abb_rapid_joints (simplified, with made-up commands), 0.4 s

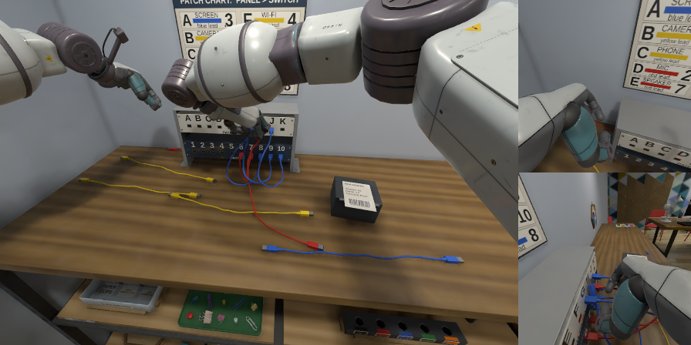R joints 146 5 -116 71 -97 108 -2, 899 -33 174, 51 -19 -84, -35 -93 0, 14, tips 24 34 133, 26 83 136, 9 55 92. L joints 144 49 -103 81 -93 46 -112, 979 256 252, 19 -53 -83, -94 -34 -1, 14, tips 24 -34 133, 26 -82 135, 9 -54 93. Torso joints 285. Base. Head -5 34. Camera 265 -8 453, 83 -7 -56, -9 -100 0
T_ROB_R: MoveAbsJ [146.3,5.3,-116.0,71.3,-97.2,108.4,-1.5], v10, fine, tool0;
T_ROB_R: g_MoveTo 14.0;
T_ROB_R: Set_thumb [23.9,34.3,132.9];
T_ROB_R: Set_index [25.6,82.5,135.5];
T_ROB_R: Set_middle [8.9,54.8,92.4];
T_ROB_L: MoveAbsJ [144.1,48.6,-102.6,80.7,-93.4,46.2,-111.9], v10, fine, tool0;
T_ROB_L: g_MoveTo 14.0;
T_ROB_L: Set_thumb [23.8,-34.0,133.1];
T_ROB_L: Set_index [25.8,-82.4,135.4];
T_ROB_L: Set_middle [8.9,-54.5,93.1];
Set_torso [285.3];
Set_base [0.0,0.0,0.0];
Set_head [-4.9,33.9];

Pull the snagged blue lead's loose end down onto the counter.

T_ROB_R: MoveAbsJ [149.6,7.4,-114.0,77.9,-95.3,111.0,0.8], v150, fine, tool0;
T_ROB_R: g_MoveTo 14.7;
T_ROB_R: Set_thumb [24.0,33.8,132.9];
T_ROB_R: Set_index [25.4,82.9,134.6];
T_ROB_R: Set_middle [9.0,55.0,92.9];
T_ROB_L: MoveAbsJ [144.1,48.7,-102.6,80.8,-93.4,46.2,-111.8], v10, fine, tool0;
T_ROB_L: Set_thumb [23.8,-33.8,133.1];
T_ROB_L: Set_index [25.0,-81.9,134.7];
T_ROB_L: Set_middle [8.9,-54.5,92.3];
Set_base [0.1,0.0,0.0];
